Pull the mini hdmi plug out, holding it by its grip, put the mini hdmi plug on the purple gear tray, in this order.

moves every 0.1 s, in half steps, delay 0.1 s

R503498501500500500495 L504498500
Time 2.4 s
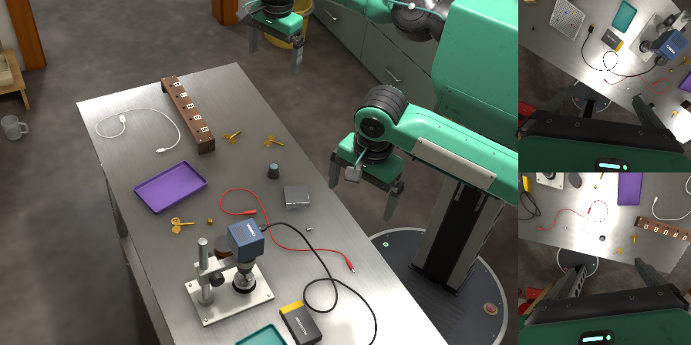C546 R511694527500600500422500563110e515676612 L550704431500600500422500563110e634664393

R503504492e486522484 L509498496
R505510476500500500496e475536463 L517498488
R504522450500504500500e462542440 L531498475
R503532424500508500495e455544419 L544498465
R503538409501512502500e455536409 L552500459
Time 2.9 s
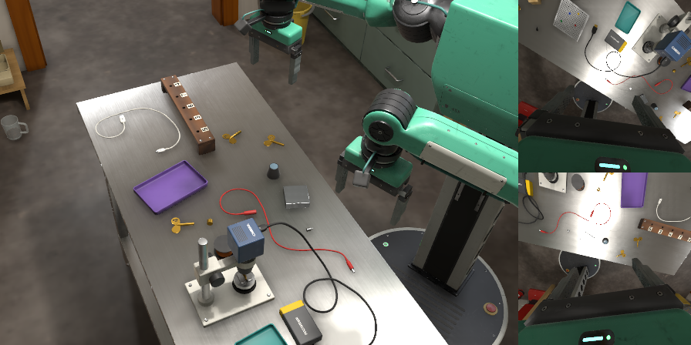C546 R511698519500600500424500564096e510681605 L555704427500600500422500563110e638664391

R504544402501516502495e460524411 L554498458
R504546402498520501500e468510414 L547498468
R502546401498522501495e471500416 L536496477
R501546403498524501500e477490418 L521496488
R501546403498524501495e481498412
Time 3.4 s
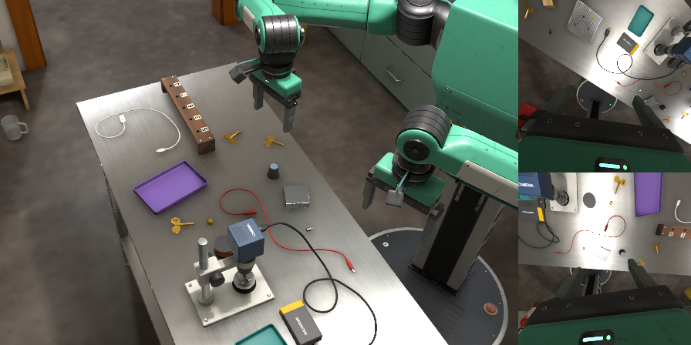C546 R511710493500600501436499576086e500686581 L566704418500600500422500563110e650665384

R500546402498522501500e484512411
R500548402498522501500
R502548401498522501500
R503546400498518501500
R503544404498512501500
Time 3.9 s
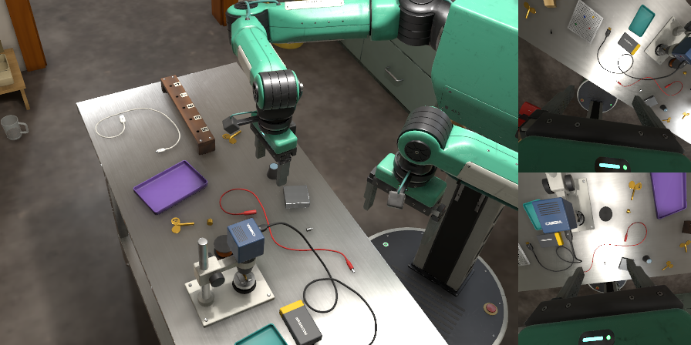C546 R510723466500600501453499588081e496689557 L566704418500600500422500563110e651665384

R501544410
R500538426
R501526449
R503514472
R502504490
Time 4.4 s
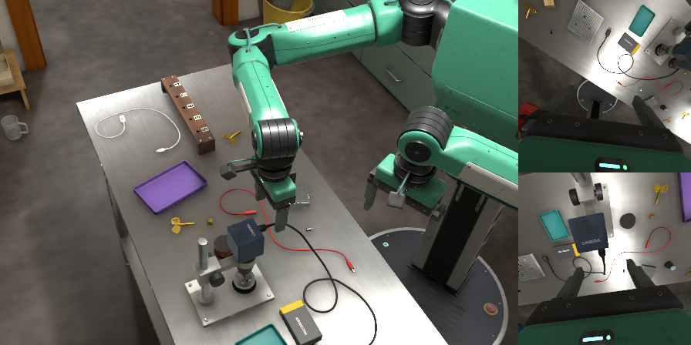C546 R510733446500600501456499590081e498695537 L566704418500600500422500563110e651665384

hold
hold
hold
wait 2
R504496500 L506498499
hold
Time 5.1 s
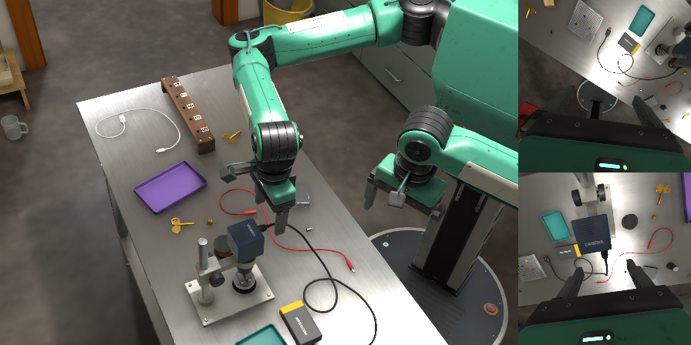C546 R510733445500600500456500590081e499695536 L566704418500600500422500563110e651665384

R505496502
hold
hold
R497510499500500500479
R491522500500500500460
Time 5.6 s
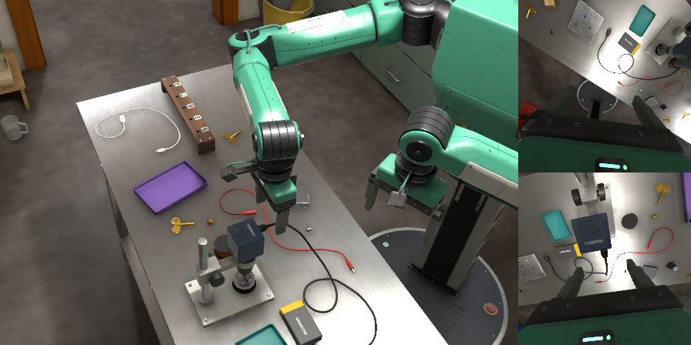C546 R510733445500600500456500590081e499695536 L566704418500600500422500563110e651665383

R488534499501498502470
R488538499501498502489
R494532501
R498522501
hold
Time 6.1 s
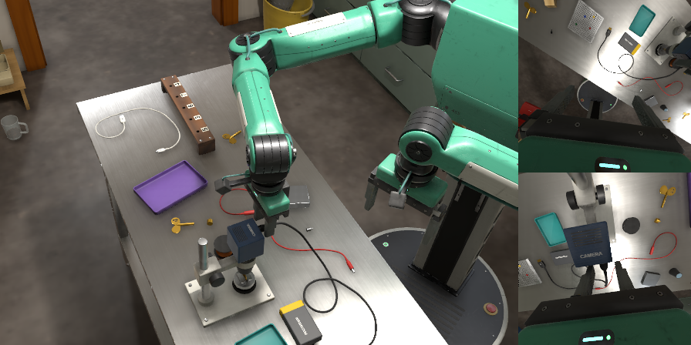C546 R507742445500600501455499589038e499698536 L566704418500600500422500563110e651665383

R504502500
R503498501498500501462
R503498501
R503498501500500500500
hold
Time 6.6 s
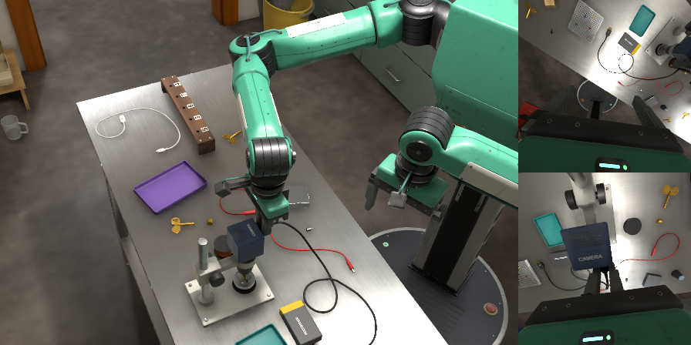C546 R507743444500600500455500589015e499699537 L566704418500600500422500563110e651665383

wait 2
R506498504
R512498508
R523498512
R532496517
R538496520
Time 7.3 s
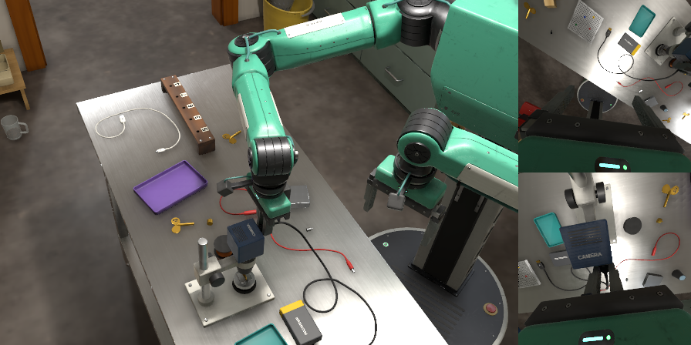C546 R509743445499600500455500589015e499699538 L566704417500600500422500563110e651665383

R531496515
R518498505
hold
hold
R503498501
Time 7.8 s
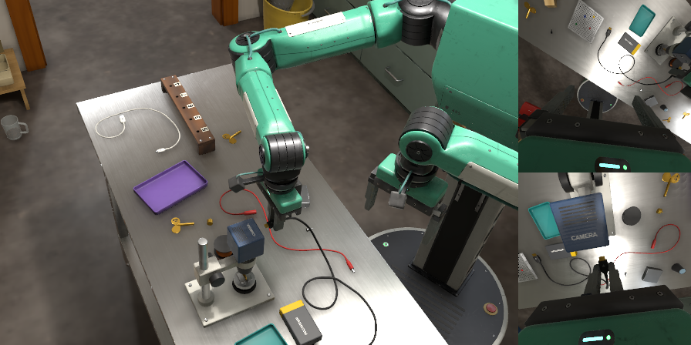C546 R513743448500600500455500589015e499699539 L566704418500600500422500563110e651665383

R504496505
R504494518
R503492536
R503490560
R500488583500502500500
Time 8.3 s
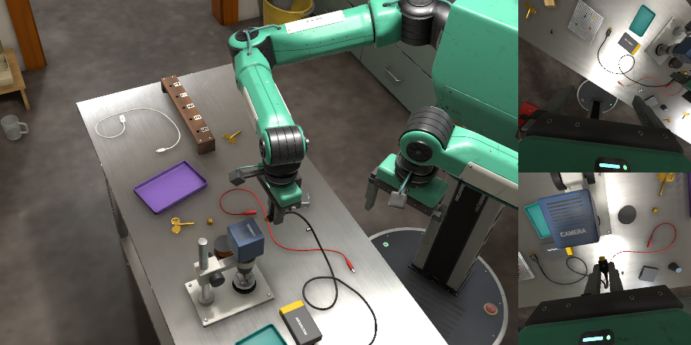C546 R514742453499600500455500589015e499699543 L566704418500600500422500563110e651665383

R494488599500508500500
R483490604502512499500
R470496599502516499500
R457500596502520499500
R444504586500520500500
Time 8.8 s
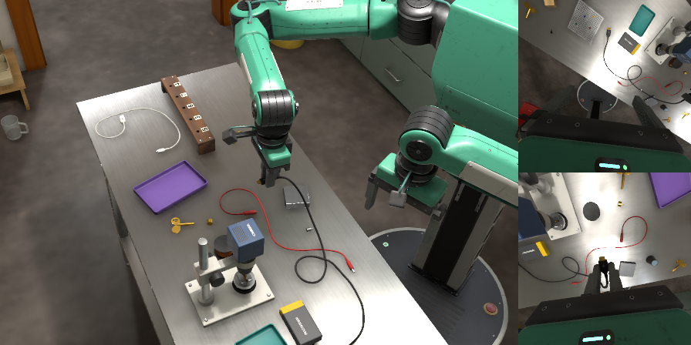C546 R508741479499600500464500593015e498695568 L566704418500600500422500563110e651665383

R434508578500520500500
R423512572500522500500
R419516563502522499500
R415520555501522502500
R412524553501524502500
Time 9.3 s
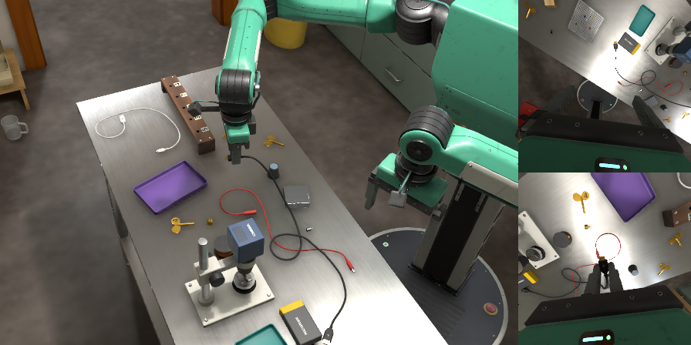C546 R488745498501600500484500599015e503690589 L566704418500600500422500563110e651665383

R414528547501522502500
R414534543501522502500
R417544535501518502500
R418552528501516502500
R427566517501512502500e491520469
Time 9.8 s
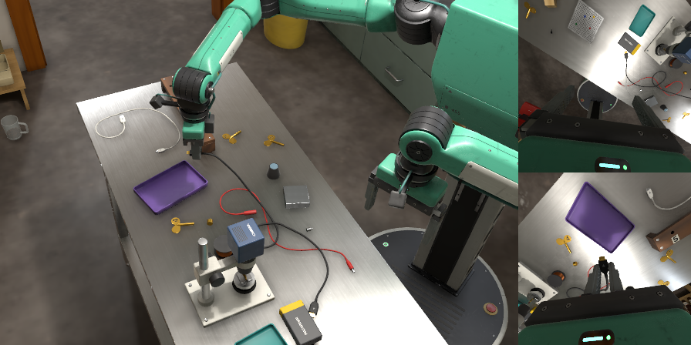C546 R464755510501600501503499600015e505690593 L566704418500600500422500563110e651665383

R440576507499506503500
R455586503499502503500
R473588503
R489576500
R499556498
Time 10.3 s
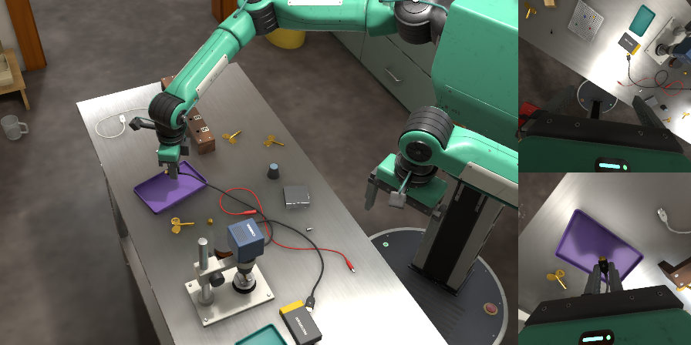C546 R450777512500600500508500600015e503697585 L566704418500600500422500563110e651665383

R502538499
R504526500
R504514500
hold
hold
